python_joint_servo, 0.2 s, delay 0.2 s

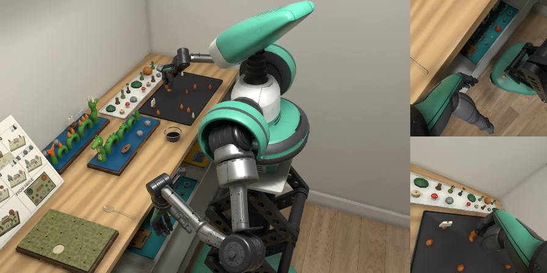R joints 32 64 -29 115 30 -86 68, 502 -369 107, 5 -7 -100, 82 -57 8, 0, tips 15 40 124, 24 52 125, 6 54 125, -10 43 56, -22 42 51. L joints -34 45 9 140 45 -94 13, 181 268 -28, -61 10 -78, -74 26 61, 96, tips 15 12 123, 21 -106 124, 4 -106 125, -13 -107 122, -28 -104 102. Torso joints 292. Base. Camera -190 1032 1035, 27 -74 -62, -94 -35 1
right.servo_j([0.551, 1.112, -0.514, 2.009, 0.516, -1.509, 1.190])
right.gripper.move(0.000)
right.move_thumb(0.015, 0.040, 0.124)
right.move_index(0.024, 0.052, 0.125)
right.move_middle(0.006, 0.054, 0.125)
right.move_ring(-0.010, 0.043, 0.056)
right.move_little(-0.022, 0.042, 0.051)
left.servo_j([-0.598, 0.778, 0.149, 2.443, 0.781, -1.649, 0.225])
left.gripper.move(0.096)
left.move_thumb(0.015, 0.012, 0.123)
left.move_index(0.021, -0.106, 0.124)
left.move_middle(0.004, -0.106, 0.125)
left.move_ring(-0.013, -0.107, 0.122)
left.move_little(-0.028, -0.104, 0.102)
torso.move(0.292)
base.move(0.000, 0.000, 0.000)

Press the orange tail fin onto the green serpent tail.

right.servo_j([0.739, 0.868, -0.656, 1.947, 0.469, -1.515, 0.975])
right.move_thumb(0.018, 0.058, 0.116)
right.move_index(0.020, 0.041, 0.120)
right.move_middle(0.005, 0.044, 0.120)
right.move_little(-0.021, 0.041, 0.051)
left.servo_j([-0.598, 0.777, 0.150, 2.443, 0.782, -1.649, 0.224])
